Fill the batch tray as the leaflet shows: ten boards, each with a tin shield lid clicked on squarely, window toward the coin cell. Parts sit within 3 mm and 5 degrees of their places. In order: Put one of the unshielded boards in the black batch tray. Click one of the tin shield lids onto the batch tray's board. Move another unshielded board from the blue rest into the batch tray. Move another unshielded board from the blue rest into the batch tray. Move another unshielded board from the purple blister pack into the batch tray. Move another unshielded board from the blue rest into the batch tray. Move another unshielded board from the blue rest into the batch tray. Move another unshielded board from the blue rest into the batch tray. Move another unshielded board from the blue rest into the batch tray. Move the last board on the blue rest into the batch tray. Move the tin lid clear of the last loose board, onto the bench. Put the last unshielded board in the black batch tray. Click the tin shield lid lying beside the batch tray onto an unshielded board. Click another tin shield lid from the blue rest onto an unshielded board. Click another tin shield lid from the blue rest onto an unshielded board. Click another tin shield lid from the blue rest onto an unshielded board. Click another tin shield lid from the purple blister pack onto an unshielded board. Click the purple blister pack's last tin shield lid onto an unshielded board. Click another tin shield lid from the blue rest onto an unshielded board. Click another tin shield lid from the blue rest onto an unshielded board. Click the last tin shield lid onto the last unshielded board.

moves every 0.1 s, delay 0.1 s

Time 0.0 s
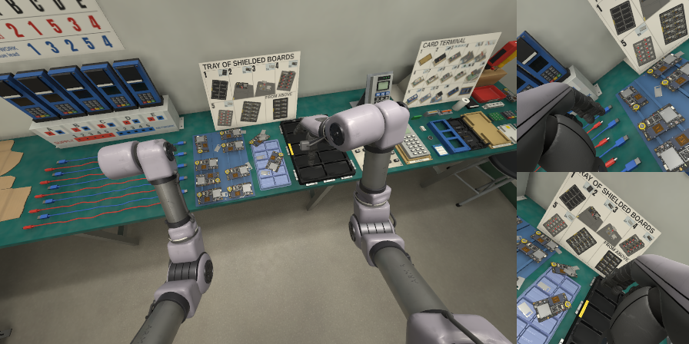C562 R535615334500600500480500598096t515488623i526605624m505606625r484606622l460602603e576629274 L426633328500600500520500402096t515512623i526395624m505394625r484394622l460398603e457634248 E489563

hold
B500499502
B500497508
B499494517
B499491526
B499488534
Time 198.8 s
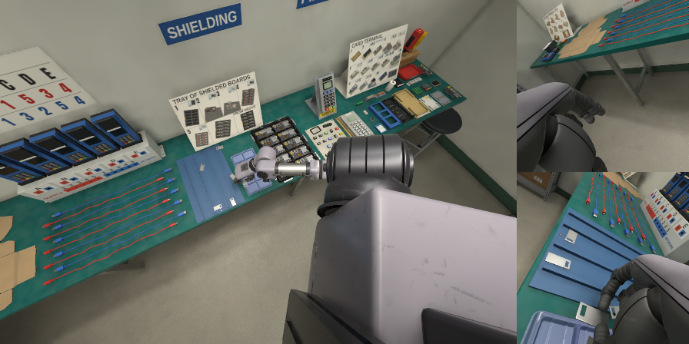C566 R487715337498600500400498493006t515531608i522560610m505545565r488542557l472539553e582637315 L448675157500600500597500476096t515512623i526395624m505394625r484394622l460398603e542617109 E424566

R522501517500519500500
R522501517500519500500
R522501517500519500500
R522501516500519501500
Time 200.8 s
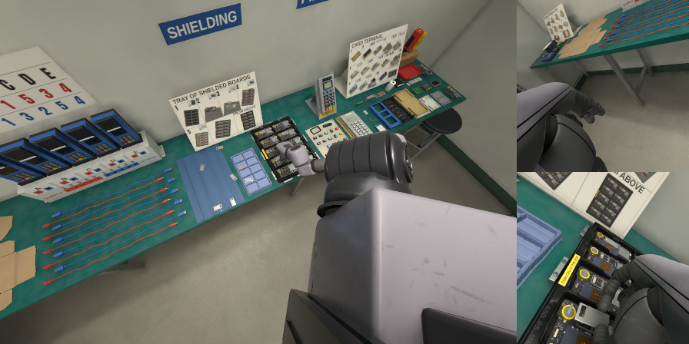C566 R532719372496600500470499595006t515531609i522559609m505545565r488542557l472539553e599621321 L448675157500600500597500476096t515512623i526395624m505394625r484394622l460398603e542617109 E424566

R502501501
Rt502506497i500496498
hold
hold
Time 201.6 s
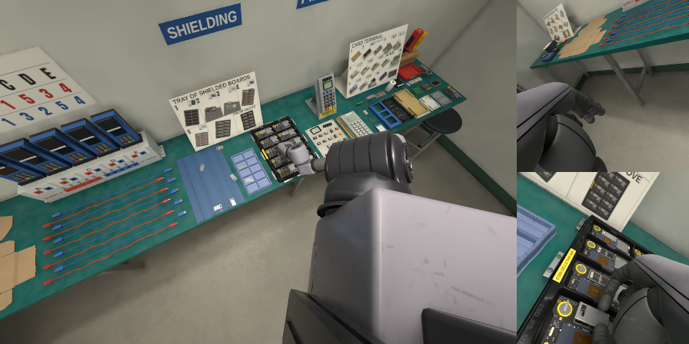C566 R532721373495600497471502596006t516531608i522560610m505545565r488542557l472539553e599622321 L448675157500600500597500476096t515512623i526395624m505394625r484394622l460398603e542617109 E424566

Rt500501500i500499500
Rt500499500i500501500
hold
Rt500499500i500502500
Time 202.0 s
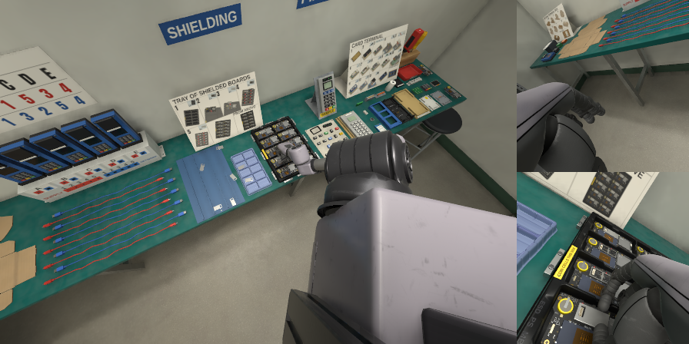C566 R532722372494600496471502596006t516531609i522560610m505545565r488542557l472539553e598623321 L448675157500600500597500476096t515512623i526395624m505394625r484394622l460398603e542618109 E424566

Rt500498500i500502500
Ri500503500
Rt500499500
Ri500503501
Ri500503501
hold
R499499501501500499500i500504502
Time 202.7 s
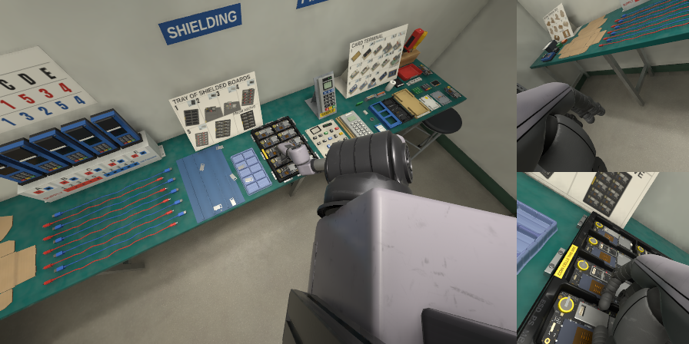C566 R532723372494600496471503596009t515529609i522561609m505545565r488542557l472539553e598623321 L448675157500600500597500476096t515512623i526395624m505394625r484394622l460398603e542617109 E424566

R499499501501500498500
R499499500502500497500
R500499499502500497500
R499499499502500497500
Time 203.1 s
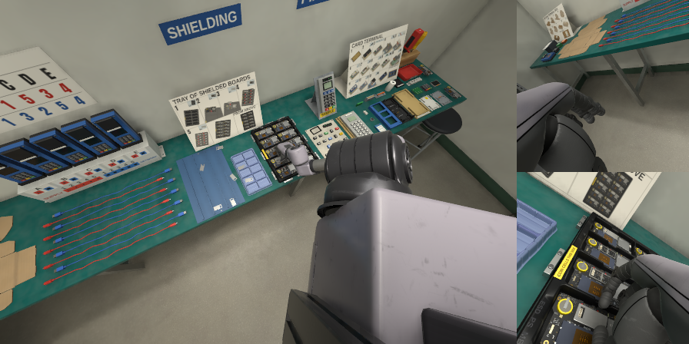C566 R532722372498600498471501596011t515529609i522565611m505545565r488542557l472539553e598623320 L448675157500600500597500476096t515512623i526395624m505394625r484394622l460398603e542618109 E424566

R499499500502503498500t500503500i500498500m500499510r500498509l501498507
R499499500501521499500t500506500i499494499
R500500500500541499500i499494499
R499500499500550499500i499494499
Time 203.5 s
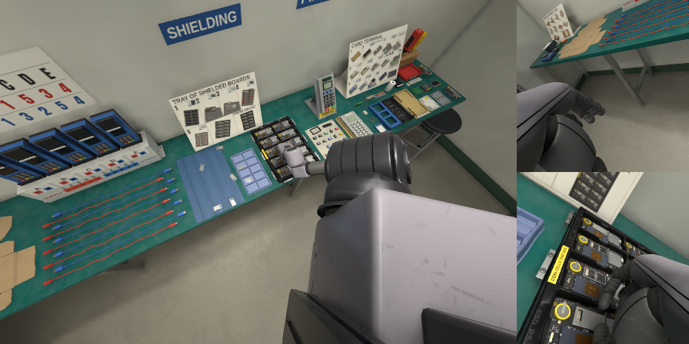C566 R532722373500600500501500600003t515534609i522560610m505543574r489540565l473537559e594629317 L448675157500600500597500476096t515512623i526395624m505394625r484394622l460398603e542618109 E424566

R499500499500551500500i500495500
R500500500500551499500t500501500i500495500
R501500500500553499500t500502500i500495500
R499500500500552499500t500504500i500495500
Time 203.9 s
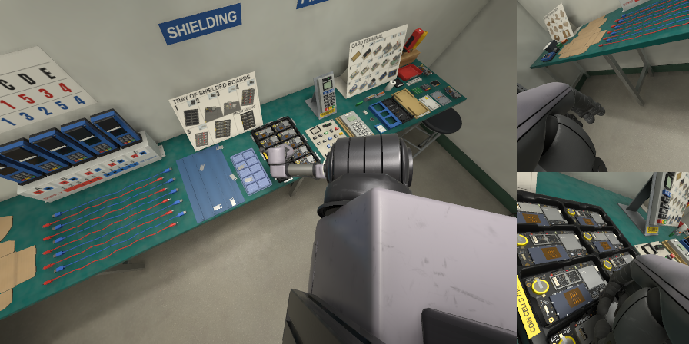C566 R532722372499600500570501572000t516536609i521554610m505544575r489540566l473537559e579638316 L448675157500600500597500477096t515512623i526395624m505394625r484394622l460398603e542618109 E424566

R499500500500549499500t500504500
R496500496499531499500t500505500i500498500
R494501492t500505500
R497505492t500501499i500498499
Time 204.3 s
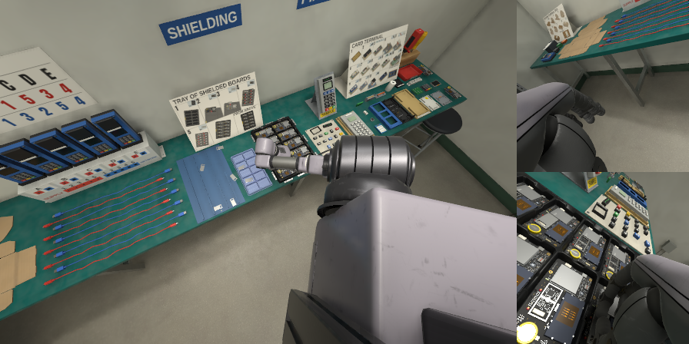C565 R531722371499600500594501533000t515540609i521551610m505544575r489540566l473537559e569641319 L448675157500600500597500476096t515512623i526395624m505394625r484394622l460398603e542618109 E424566

R499508495t501502498i500496498m500500498r500500499l500501499
R501509497t501503498i500495497m500500497r500500497l500500498
R501511496m500500497l500500497
R501513494m500500497r500500497
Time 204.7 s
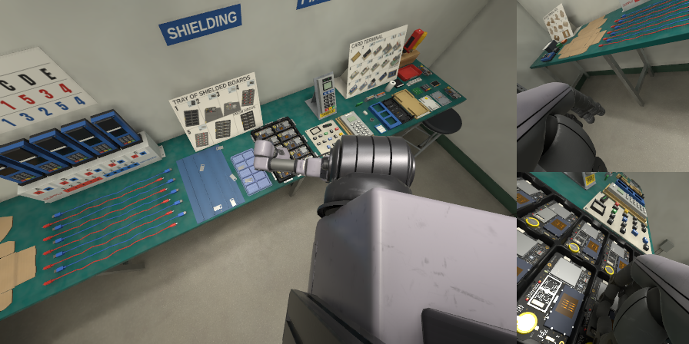C565 R530723370500600500594500533000t515540606i521549607m505544572r489540563l473537557e567642317 L448676157500600500597500476096t515512623i526395624m505394625r484394622l460398603e542618109 E424566

R501514493m500500497r500500497l500500498
R501515493m500500497l500500498
Rm500500497r500500497l500500498
hold
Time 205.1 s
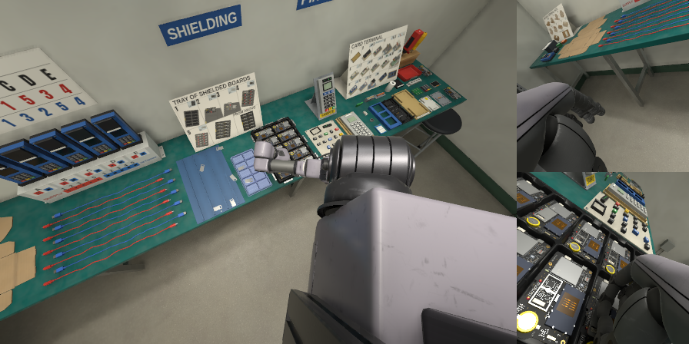C565 R530724370500600501594500533000t515540606i521549607m505544568r489540560l473537555e567642317 L448676157500600500597500476096t515512623i526395624m505394625r484394622l460398603e542618109 E424566

R502512493m500500498r500501498l500501498
R501508495t501501501i500500501m500500501r500500501l500501500
R501503497t500496502i500506502m500500504r500500505l500500503
R500497498t500493503i501510503m500500506r500499506l500499505
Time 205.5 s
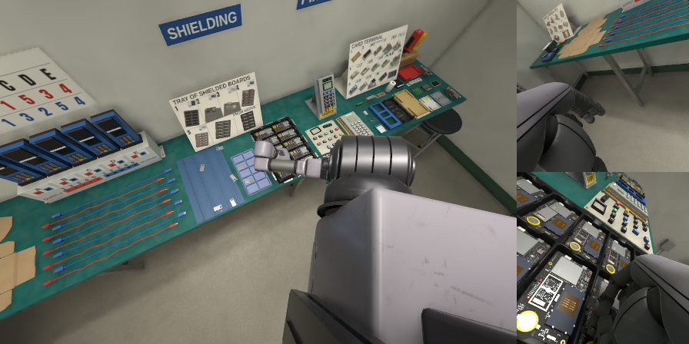C565 R530723370500600500594500533000t516540606i521551607m505544568r489540560l473538555e568642317 L448675157500600500597500476096t515512623i526395624m505394625r484394622l460398603e542618109 E424566

R501492499t500492503i501510503m500500506r500500506l500499505
R502489497l500500503
R504489493t500498500i500502500
R503494493
